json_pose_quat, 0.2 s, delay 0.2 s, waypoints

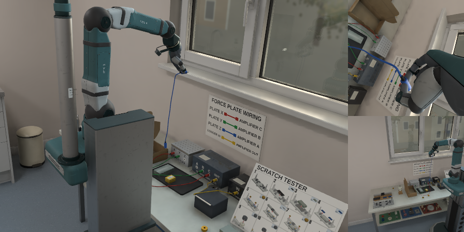R 109 -464 622, -50 -35 -79, 82 -49 -30, 3, tips 18 34 106, 19 58 108, 7 45 64. Base. Camera -1092 573 1012, 72 -59 -36, -62 -79 6
{"arm": {"position": [0.109, -0.464, 0.622], "rotation": [0.013, 0.800, 0.506, -0.322], "gripper": 0.003, "thumb": [0.018, 0.034, 0.106], "index": [0.019, 0.058, 0.108], "middle": [0.007, 0.045, 0.064]}, "base": [0.000, 0.000, 0.000]}

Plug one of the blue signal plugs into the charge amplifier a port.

{"arm": {"position": [0.067, -0.405, 0.562], "rotation": [-0.020, 0.820, 0.479, -0.312], "gripper": 0.000, "thumb": [0.018, 0.041, 0.103], "index": [0.019, 0.052, 0.105], "middle": [0.007, 0.044, 0.063]}, "base": [-0.001, 0.000, 0.001]}
